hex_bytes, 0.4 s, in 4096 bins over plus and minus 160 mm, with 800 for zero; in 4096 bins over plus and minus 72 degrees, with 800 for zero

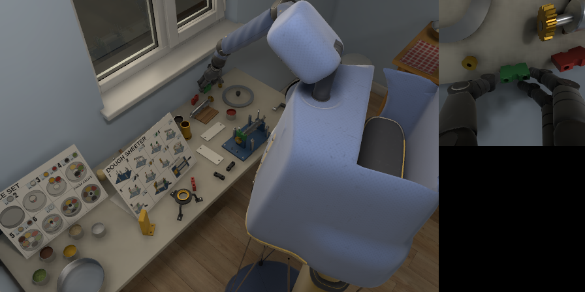R -67 1482 1703, -28 93 24, -80 -8 -60, 40, tips 0 -31 176, 15 41 179, -15 22 176. Base. Camera 1523, 0 77 64, 100 0 0

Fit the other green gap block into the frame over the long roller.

85F8154E48477F9744D298008487F08007B17F28007C37F1800800800
